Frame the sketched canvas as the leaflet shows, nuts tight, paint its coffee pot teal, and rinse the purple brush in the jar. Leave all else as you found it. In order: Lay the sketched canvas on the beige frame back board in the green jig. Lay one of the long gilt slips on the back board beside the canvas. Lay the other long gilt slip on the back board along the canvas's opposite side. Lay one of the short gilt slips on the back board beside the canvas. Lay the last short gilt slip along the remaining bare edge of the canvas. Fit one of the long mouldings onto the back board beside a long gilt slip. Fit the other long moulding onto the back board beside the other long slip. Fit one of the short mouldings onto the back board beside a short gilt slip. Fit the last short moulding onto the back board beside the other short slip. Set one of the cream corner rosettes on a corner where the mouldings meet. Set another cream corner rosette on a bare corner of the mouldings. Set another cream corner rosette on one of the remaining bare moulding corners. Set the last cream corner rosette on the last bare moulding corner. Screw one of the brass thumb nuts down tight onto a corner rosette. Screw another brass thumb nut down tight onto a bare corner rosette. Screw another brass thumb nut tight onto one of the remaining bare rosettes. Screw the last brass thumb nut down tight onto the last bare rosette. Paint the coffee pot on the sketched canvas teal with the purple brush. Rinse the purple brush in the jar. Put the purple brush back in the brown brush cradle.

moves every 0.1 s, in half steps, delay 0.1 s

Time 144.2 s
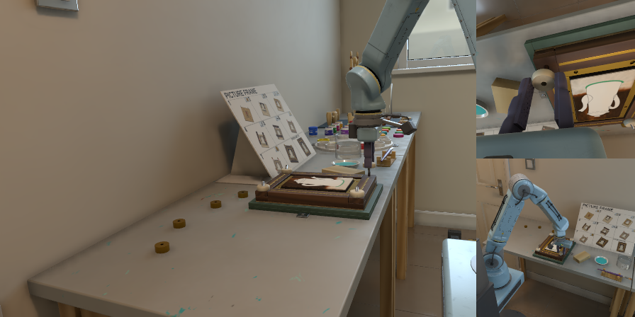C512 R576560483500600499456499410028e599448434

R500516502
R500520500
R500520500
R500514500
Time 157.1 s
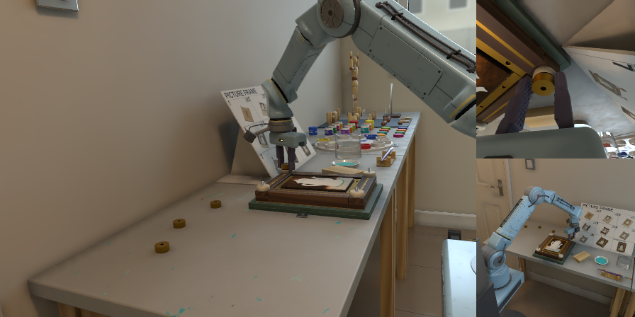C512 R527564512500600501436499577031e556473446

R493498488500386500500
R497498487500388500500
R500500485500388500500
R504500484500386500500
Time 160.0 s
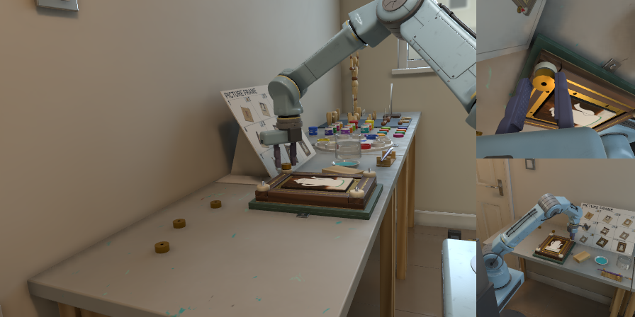C512 R533563510501600500596499529030e590474467

hold
hold
hold
R500500498500504500500
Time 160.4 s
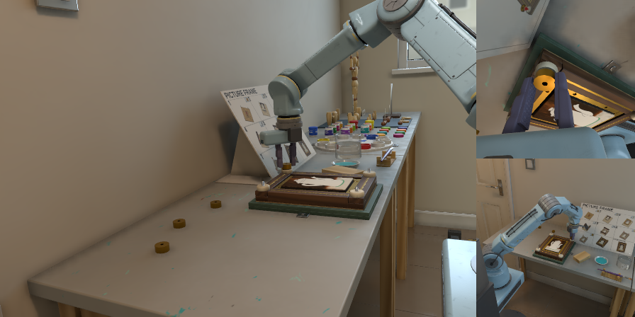C512 R533563510500600500595500530025e591474467

R501500496500524500500e500498498
R501502494500548500500
R502502490500576500500
R501502490500594500500
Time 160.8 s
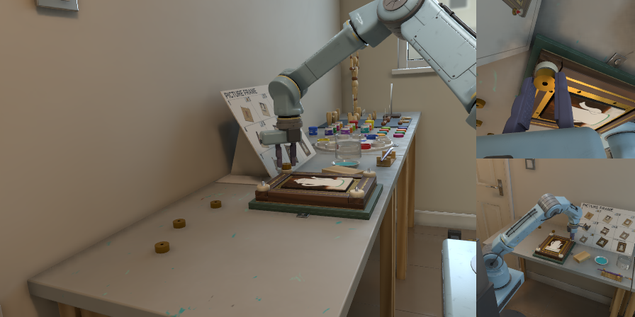C512 R533563510500600500599500512025e590474466

R499502489498602500500
R495502488498606500500
R492502490499606498500
R492502492499608498500
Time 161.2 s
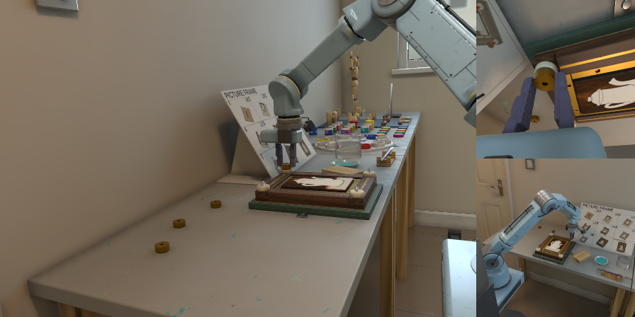C512 R532563508499600500581501442025e586470461

R489502493499608498500
R489504495498612500500
R488504497498612500500e470500486
R488504499498612500500
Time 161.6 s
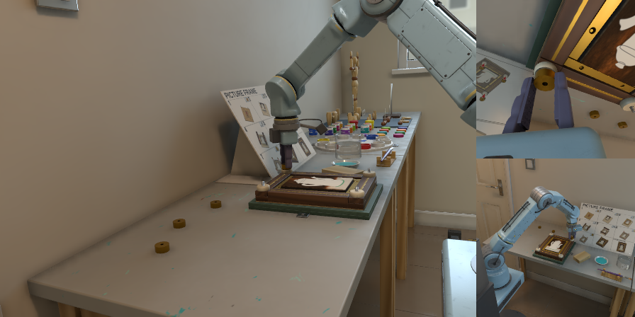C512 R530563506500600500512500401025e578468456

R487504503498614500500
R488504505496614499500
R490504508496616499500
R492504508498614500500
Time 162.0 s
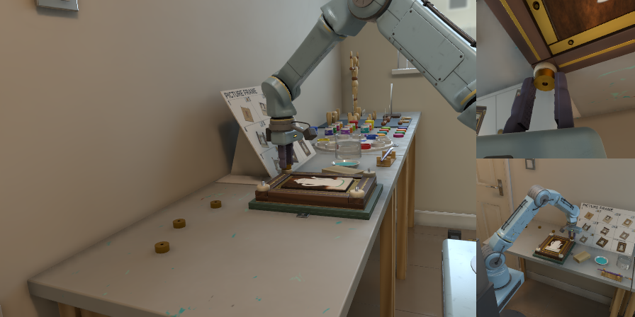C512 R528563507500600500432500426025e571468453

R495506511498616500500
R497506512498616501500
R501506513498616501500
R503506511498616500500
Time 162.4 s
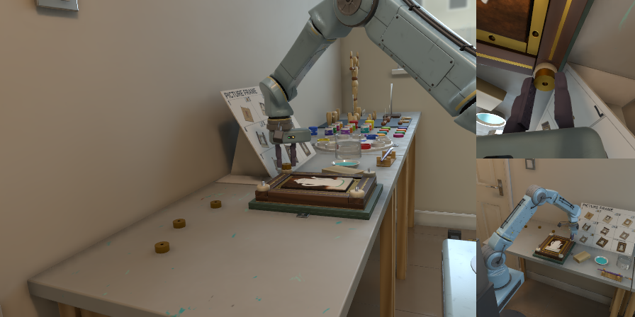C512 R527562510500600500400500503025e564470450

R505506512498616500500
R508506510498616500500
R509506506500604500500
R507506504500582500500e484506492
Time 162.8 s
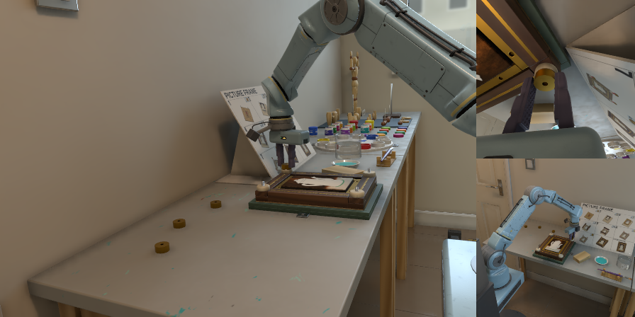C512 R528562512500600500438500578025e557472446

R506506501500554500510
R502506500500524500507
hold
hold
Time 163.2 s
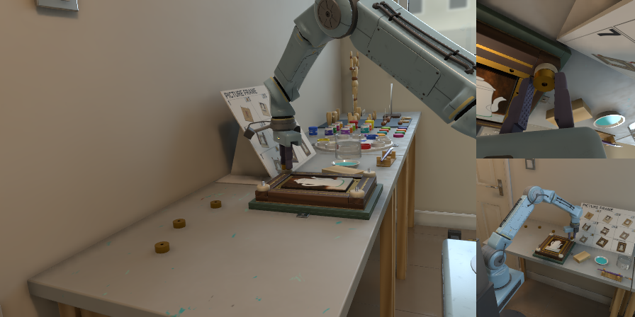C512 R529563513500600500477500597032e554473445

R498502500500488500500
R494500500500466500500
R492500500500438500500
R491500496500410500500
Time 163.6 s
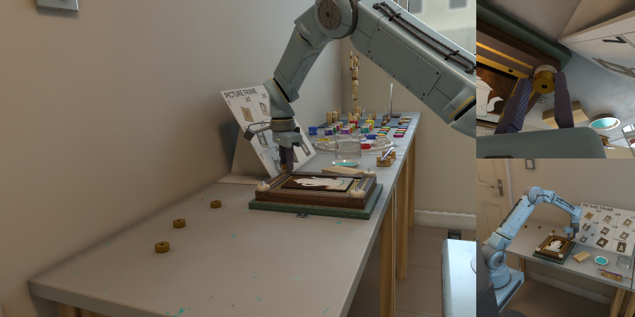C512 R528563513500600500466500594032e555473446

R490500491500394500500
R490498489500388500500
R493498488502388500500
R498498485502386500500
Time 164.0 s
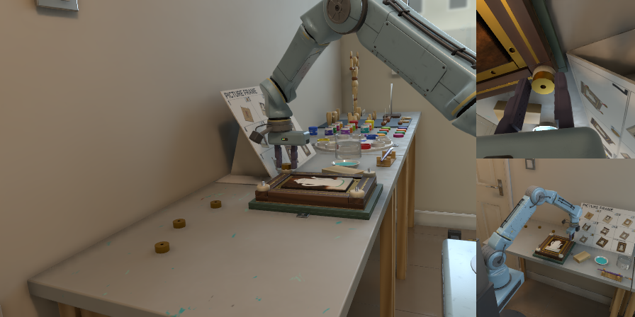C512 R526563511500600500411500545032e560472449

R500500484500388500500
R503500486500386500500
R505500487500388500500
R509498488500388500500
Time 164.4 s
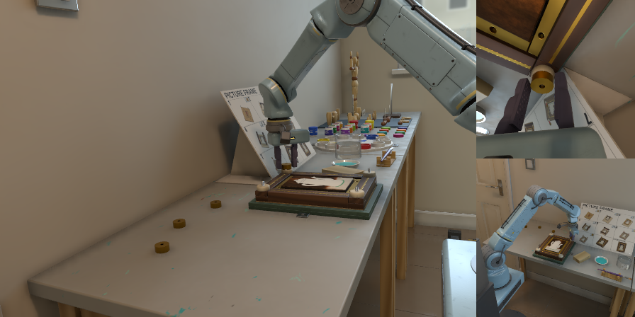C512 R526563508500600500408500462032e567469451

R511500490502388500500
R514500493502386500500
R516500496500386500500
R516500500500388500500
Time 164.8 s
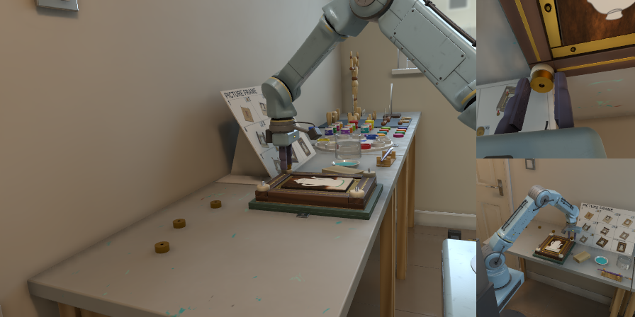C512 R529563506500600500468500405032e574468454

R514500501500388500500e541506525
R513500505500392500500
R512500509500392500500
R510500511500392502500
